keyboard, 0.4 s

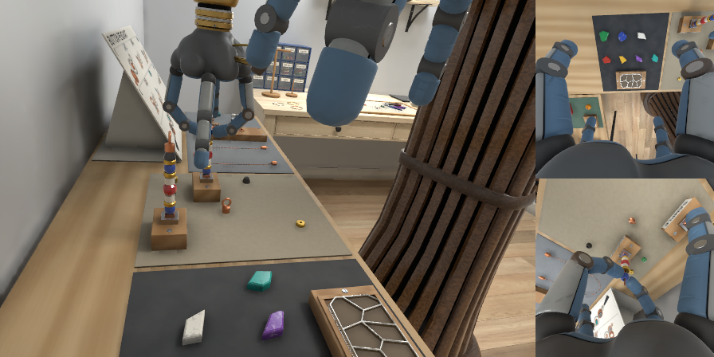R -85 199 589, 0 100 1, -100 0 -8, 12, tips 0 -16 162, 127 0 172, 0 16 162, -134 0 167. L 90 27 222, -12 99 -3, -83 -8 55, 195, tips 0 110 179, 110 0 179, 0 -110 179, -110 0 179. Camera 319, 5 42 91, 99 -12 0

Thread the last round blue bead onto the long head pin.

R> a1 f7 x4
